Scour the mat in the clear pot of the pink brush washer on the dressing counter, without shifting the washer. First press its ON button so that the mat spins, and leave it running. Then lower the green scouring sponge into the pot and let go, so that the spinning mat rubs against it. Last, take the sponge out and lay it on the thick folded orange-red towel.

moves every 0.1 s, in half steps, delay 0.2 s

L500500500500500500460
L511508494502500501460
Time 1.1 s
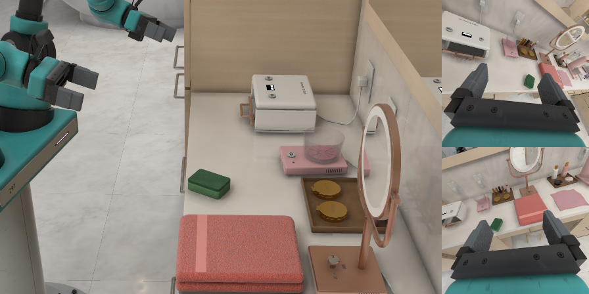C530 R437650552595527487486500401094 L471660669590529468478467408094

L531520482505500504460
L555532470509500506460
L576544459512500507460
L590554452514500508460
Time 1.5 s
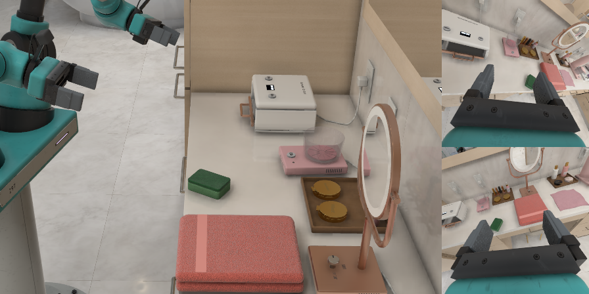C530 R437650552595527487486500401094 L474662667589531468478468408074

L594558449514500508460
L594558449513500510460
L594556449513500510462
L596556448513502510500
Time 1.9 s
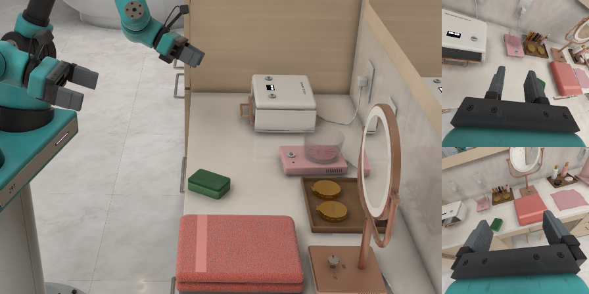C530 R437650552595527486486500401094 L495675655587540472480478405033

L594556449513502510500
L594558447515502510500
L592556448513502510500
L596556448513502510500
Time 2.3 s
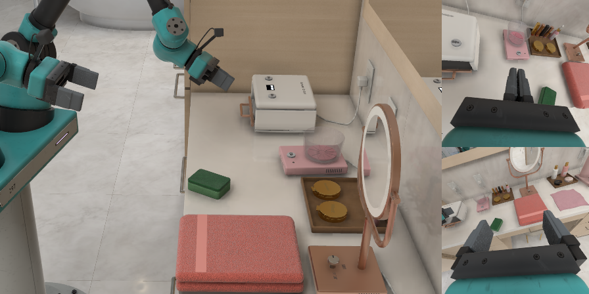C530 R437650552595527486486500401094 L516687644583550476480486403000

L595556450513502511500
L591554450511504511500
L589552449512504509500
L577544458510504508500
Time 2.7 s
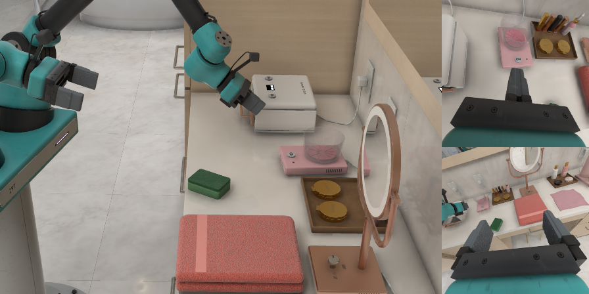C530 R437650552595527486486500401094 L537700632579559481480495402000

L558534469506502507500
L533516483503502503500
L514506493
L504498500
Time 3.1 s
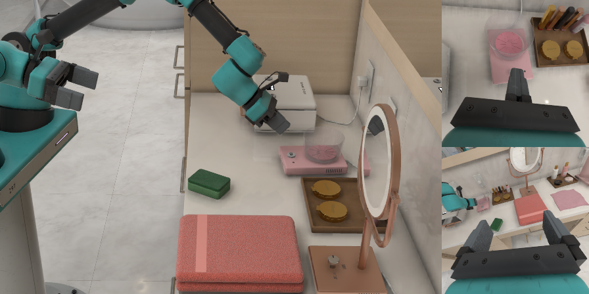C530 R437650552595527487486500401094 L551709624575564483478500402000

hold
hold
L504510500
L512526498
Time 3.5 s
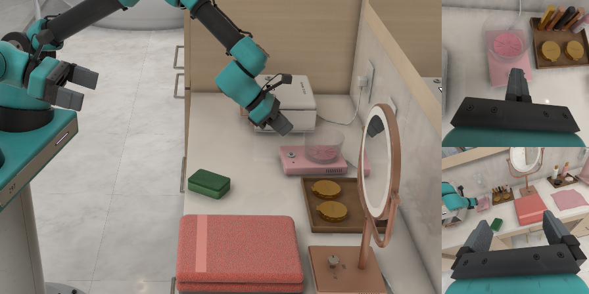C530 R437650552595527487486500401094 L552709624575564483478500403000

L519540497
L524546494
L521542496
L512534496
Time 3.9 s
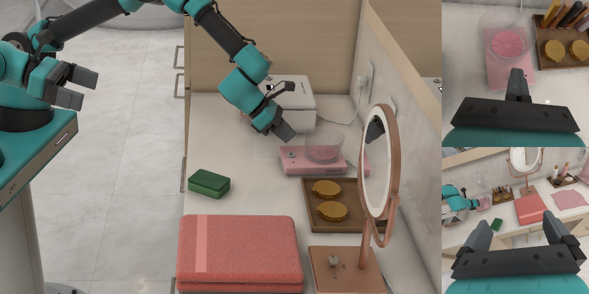C530 R437650552595527487486500401094 L556715623575564483478500403000

L507528499
L504522500
L500514500
hold
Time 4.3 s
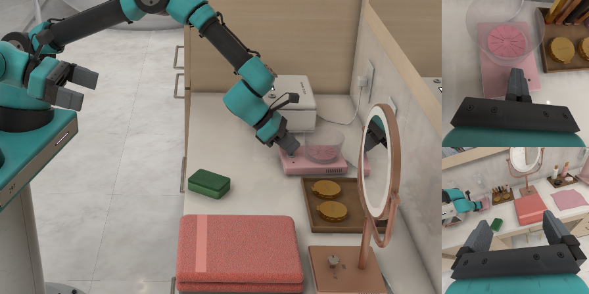C530 R437650552595527487486500401094 L558722622574564483478500403000

L500502500
hold
hold
hold
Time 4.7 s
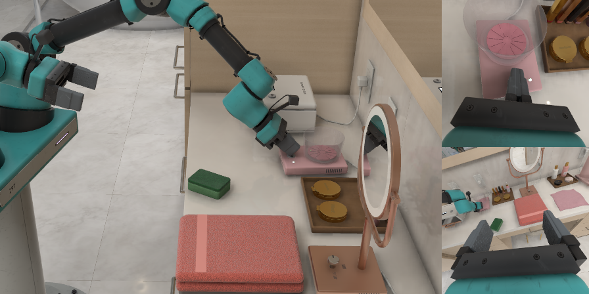C530 R437650552595527487486500401094 L558724622575564483478500403000

L491482494
L477462487500500500540
L456456470500504504540
L436460455503510510540
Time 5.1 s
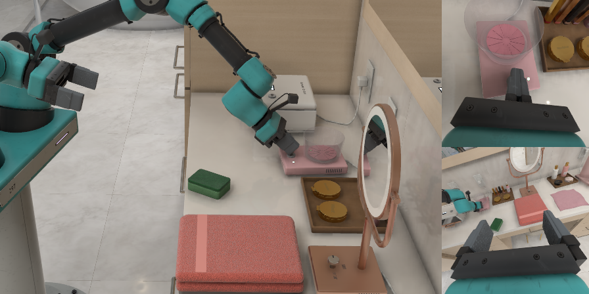C530 R437650552595527487486500401094 L557721621575564483478500403000

L422472447506514513540
L415484443504516517540
L410490440506518517540
L410492440506518517540
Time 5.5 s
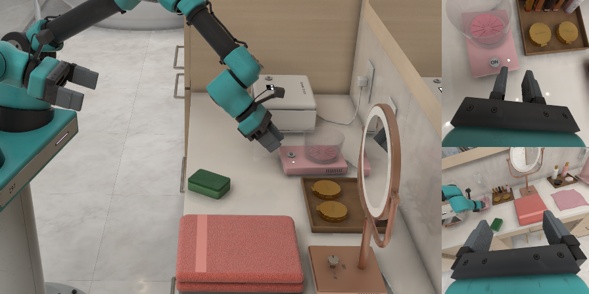C530 R437650552595527487486500401094 L542714612568570479470500405034

L415498443506518517540
L416502445507518516538
L419510448506516513500
L427516451504514512500
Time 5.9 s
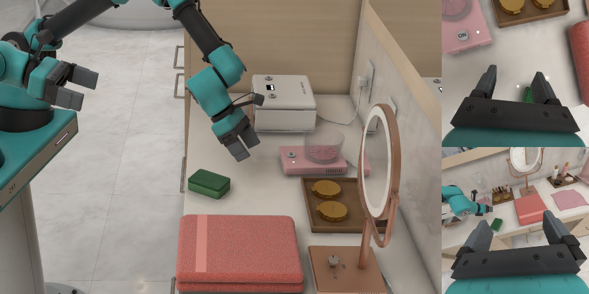C530 R437650552595527487486500401094 L523713599556579474458500409070

L440518461504510510500
L455514471503508508500
L476508484
hold
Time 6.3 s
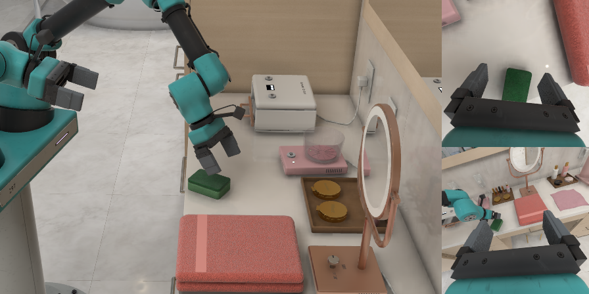C530 R437650552595527487486500401094 L508716590547584473450500413094

hold
hold
hold
L506518496502500501500
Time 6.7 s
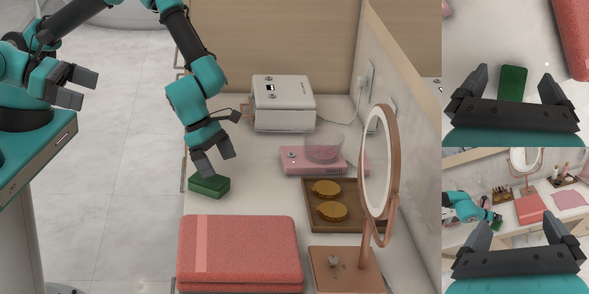C530 R437650552595527487486500401094 L506716589546585472449500414094

L512536492
L514546491
L512544492
L509542493
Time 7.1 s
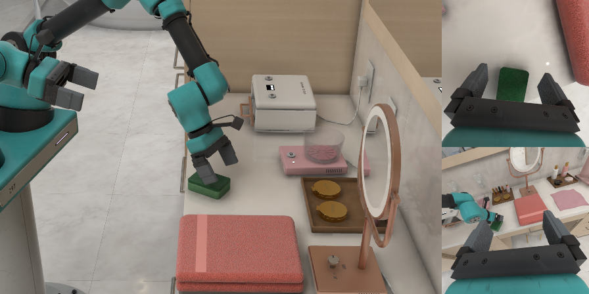C530 R437650552595527487486500401094 L508721587545585473449500414094

L509534495
L505520498
hold
hold
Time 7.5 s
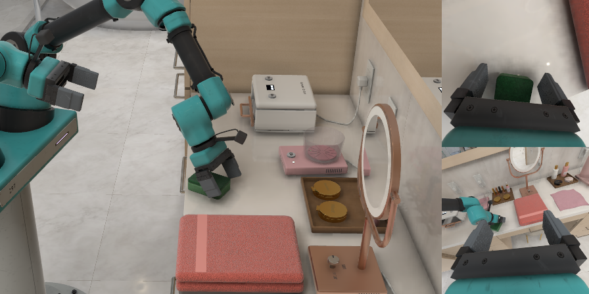C530 R437650552595527487486500401094 L510729586545585473449500414094

L498500499500500500460
L498500499500500500460
L500500500500500500460
L500500500500500500460
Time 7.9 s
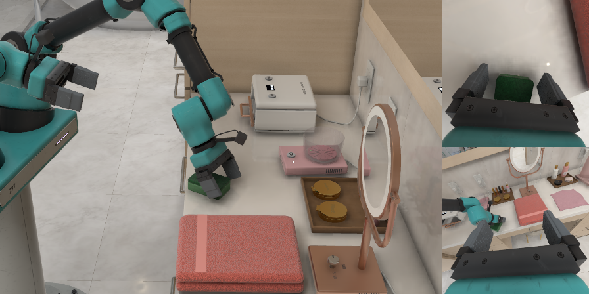C530 R437650552595527487486500401094 L510730586545585473449500414087

L500500500500500500466
hold
hold
hold
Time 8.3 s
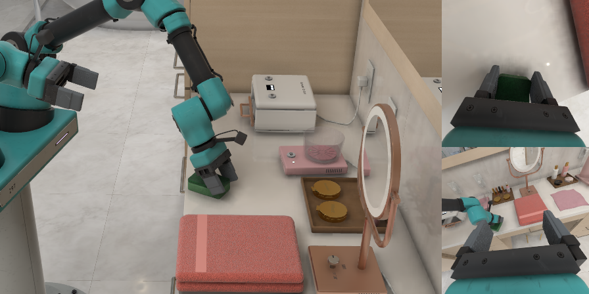C530 R437650552595527487486500401094 L510730586545585473449500414053

hold
hold
hold
hold
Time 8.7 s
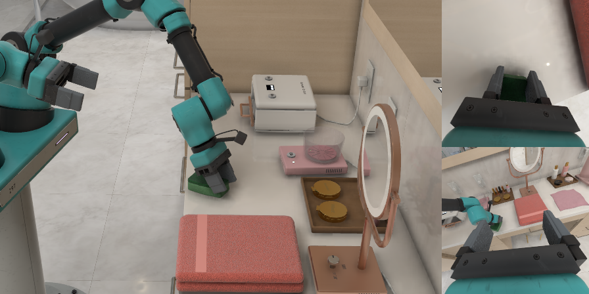C530 R437650552595527487486500401094 L510730586546585473449500414042

hold
L507478503
L517454507498498499500
L536434517496496494500
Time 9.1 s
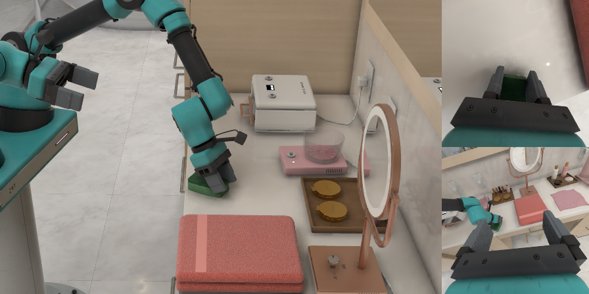C530 R437650552595527487486500401094 L510730586546585473449500414041

L559428526494494489500
L580432536491490484500
L593442543488490480500
L600442546488488476500
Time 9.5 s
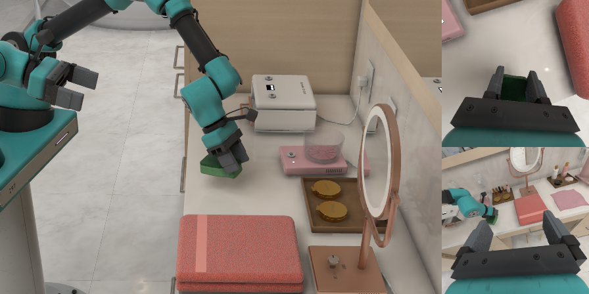C530 R437650552595527487486500401094 L520715590551581472452500412041

L600444546489488474500
L601442544489488474500
L600444546490488477500
L599446544491488475500
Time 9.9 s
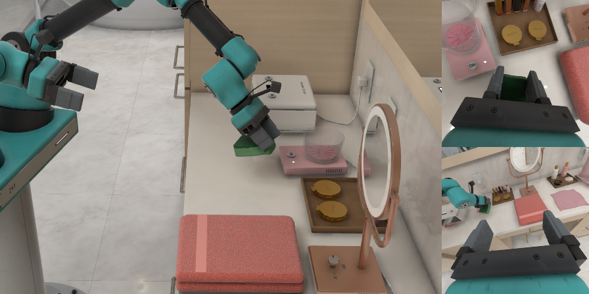C530 R437650552595527487486500401094 L539704599565570470459500409041

L600454546491488473500
L598464546493488474500
L601476549493488475500
L600490546493488475500
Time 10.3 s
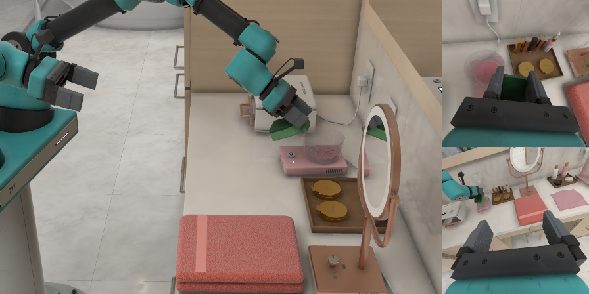C530 R437650552595527487486500401094 L561692609579554472467500406041

L593504543494488476500
L567528531497492481500
L538550517496494488500
L519562507
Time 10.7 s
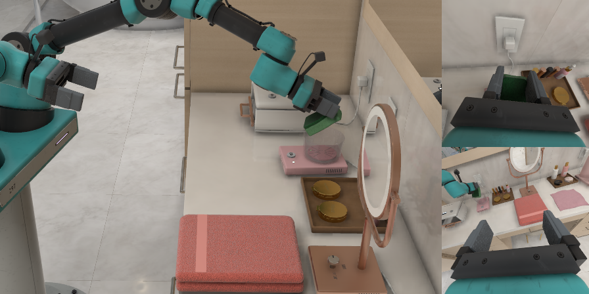C530 R437650552595527487486500401094 L584690621590536478476500403041

L504558500
L498548499500500500497
L496536499
L498516499
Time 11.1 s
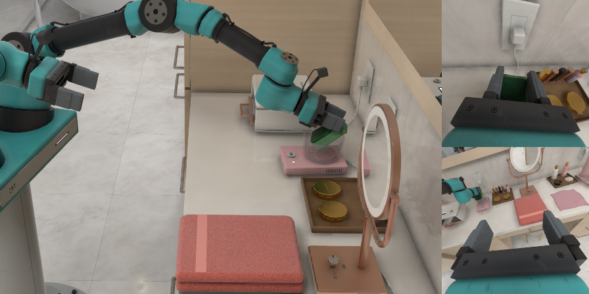C530 R437650552595527487486500401094 L588702622592533479478499403041

hold
hold
hold
hold
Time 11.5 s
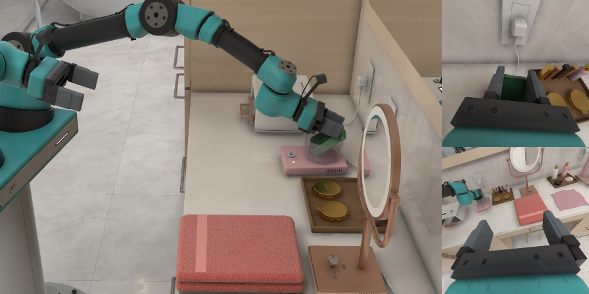C530 R437650552595527487486500401094 L587705622592533479478499403040

hold
hold
L500502500500500500540
hold
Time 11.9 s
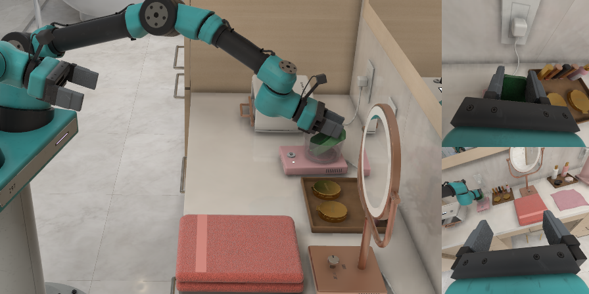C530 R437650552595527487486500401094 L587705622592533479478499403040

L500500500
hold
hold
hold
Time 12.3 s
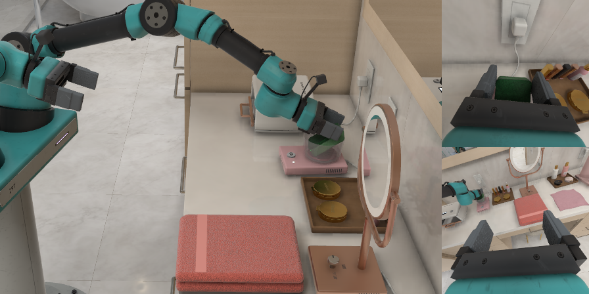C530 R437650552595527487486500401094 L587705622592533479478499403069

L497496501500500500514
L488478504
L479460504
L476454506
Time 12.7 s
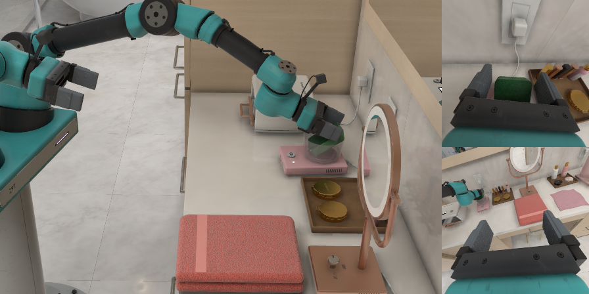C530 R437650552595527487486500401094 L587705622592533479478499403085

L479462504
L487476501
hold
hold
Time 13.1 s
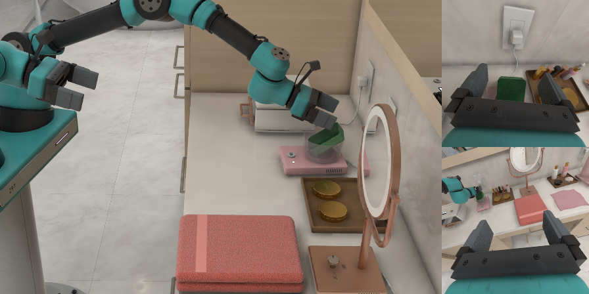C530 R437650552595527487486500401094 L582696623592533479478499403094

hold
hold
hold
hold
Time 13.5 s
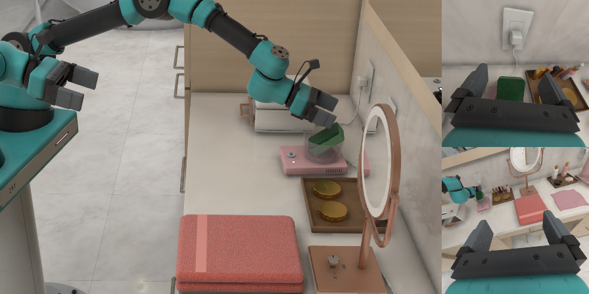C530 R437650552595527487486500401094 L582696623592533479478499403094

hold
hold
hold
hold
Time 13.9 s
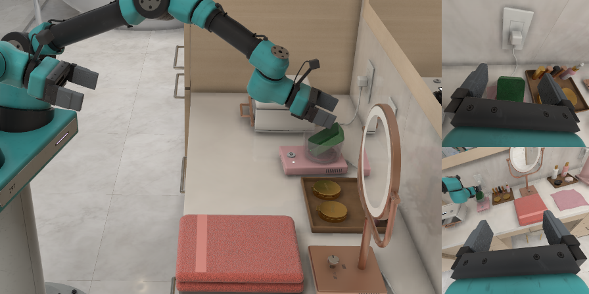C530 R437650552595527487486500401094 L582696623592533479478499403094

hold
hold
hold
hold
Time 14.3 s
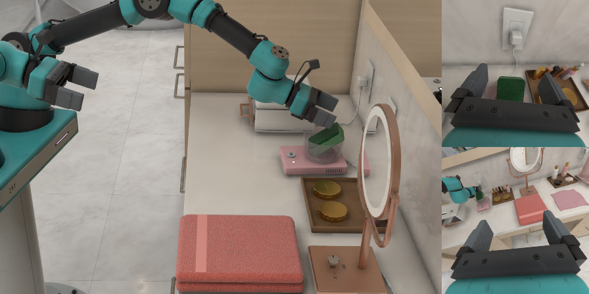C530 R437650552595527487486500401094 L582696623592533479478499403094

hold
hold
hold
hold
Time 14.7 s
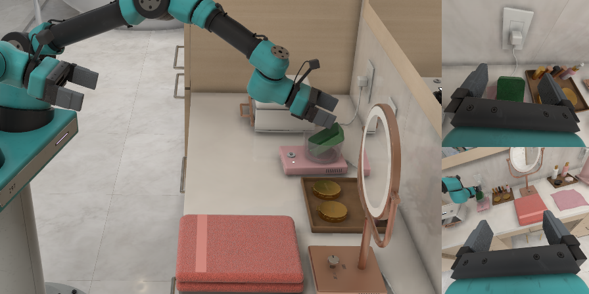C530 R437650552595527487486500401094 L582696623592533479478499403094

L509514499502496501500
L515528500501494503500
L518538498500494504500
L518532498500494504500
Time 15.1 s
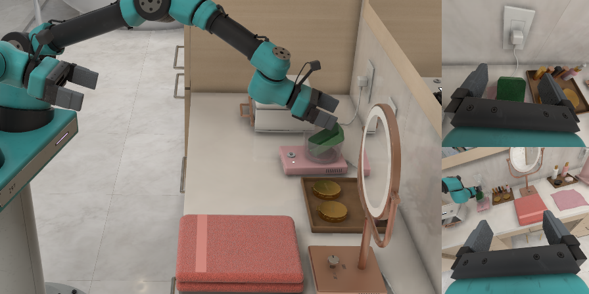C530 R437650552595527487486500401094 L583698623592533481479500402094

L516532498501496503500
L511524500
L506514500
hold
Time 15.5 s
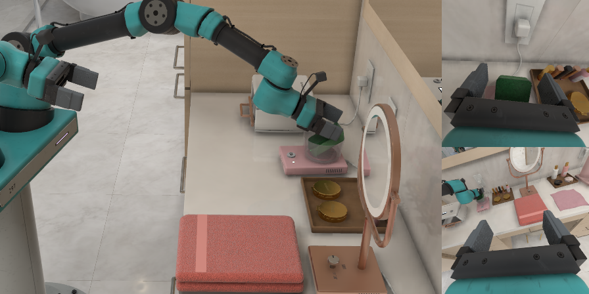C530 R437650552595527487486500401094 L587705623592536484483500401094

hold
L500500500500500500460
L500500500500500500460
L500500500500500500460
